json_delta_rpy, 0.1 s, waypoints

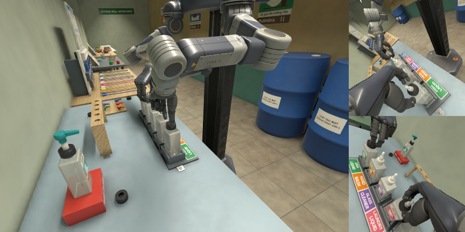R 424 16 947, -1 1 -100, 96 29 0, 24, tips 9 27 124, 24 66 125, 6 67 125, -10 41 57, -22 41 51. L 493 278 966, -1 0 -100, 43 90 0, 43, tips 17 -18 124, 24 -76 126, 6 -76 125, -10 -41 61, -22 -40 56. Base. Camera 759 663 1222, -53 -71 -46, -79 62 -5

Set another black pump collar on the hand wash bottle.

{"right": {"position": {"x": 0.1, "y": 0.3, "z": 0.2}, "rotation": {"roll": -0.5, "pitch": -0.3, "yaw": -9.1}, "grip": 0.09, "thumb": {"thumb_x": 10.1, "thumb_y": 29.6, "thumb_z": -10.6}, "index": {"index_x": -2.8, "index_y": -13.2, "index_z": -4.1}, "middle": {"middle_x": -0.7, "middle_y": -14.3, "middle_z": -5.9}, "ring": {"ring_x": 0.7, "ring_y": -0.4, "ring_z": 0.4}, "little": {"little_x": 0.6, "little_y": -0.7, "little_z": 0.4}}, "left": {"position": {"x": 8.7, "y": 2.0, "z": 9.6}, "rotation": {"roll": 0.0, "pitch": 0.0, "yaw": 6.3}, "grip": 0.46, "thumb": {"thumb_x": -0.4, "thumb_y": 0.2, "thumb_z": 0.0}, "index": {"index_x": -0.4, "index_y": -0.1, "index_z": 0.0}, "middle": {"middle_x": -0.4, "middle_y": -0.1, "middle_z": 0.0}, "ring": {"ring_x": -0.1, "ring_y": 0.0, "ring_z": 1.1}, "little": {"little_x": 0.1, "little_y": -0.2, "little_z": 1.2}}, "base": {"forward": 0.5, "left": -0.8, "turn_left": 0.0}}
